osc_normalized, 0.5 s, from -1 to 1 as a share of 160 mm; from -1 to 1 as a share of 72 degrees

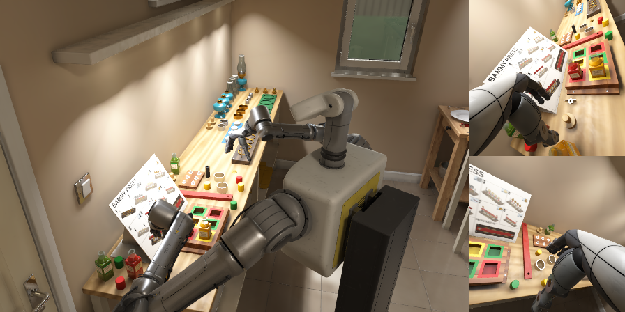R 625 -252 1149, 0 0 -100, 100 0 0, 104, tips 9 -10 133, 25 112 135, 7 113 135, -11 113 131. L 541 233 1018, 1 -1 -100, -93 38 -1, 66, tips 12 -10 134, 26 -91 136, 7 -92 135, -11 -43 71. Base. Camera -333 807 1915, 60 -65 -48, -74 -68 0

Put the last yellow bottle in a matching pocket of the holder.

[-0.001, 0.002, 0.001, 0.000, 0.000, 0.000, -1.00, 0.000, 0.000, 0.000, 0.000, 0.000, 0.000, 0.000, 0.000, 0.000, 0.000, 0.000, 0.000, -0.163, 0.306, -0.183, 0.002, -0.001, 0.076, -0.27, 0.000, 0.000, 0.000, 0.000, 0.000, 0.000, 0.000, 0.000, 0.000, 0.000, 0.000, 0.000, 0.000, 0.000, 0.000]
